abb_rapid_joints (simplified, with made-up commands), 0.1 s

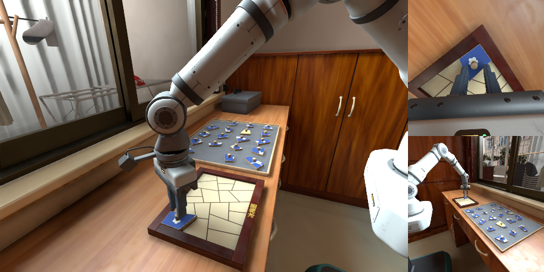R joints -38 47 86 0 47 -31, 543 379 54, 0 0 -100, 93 -37 0, 25. Torso joints 485. Camera 289 633 369, 53 -76 -37, -83 -56 -3
MoveAbsJ [-38.0,46.7,86.2,0.2,47.2,-30.7], v10, fine, tool0;
g_MoveTo 25.5;
Set_torso [484.8];

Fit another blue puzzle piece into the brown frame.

MoveAbsJ [-34.8,43.4,90.5,0.3,46.3,-31.3], v200, fine, tool0;
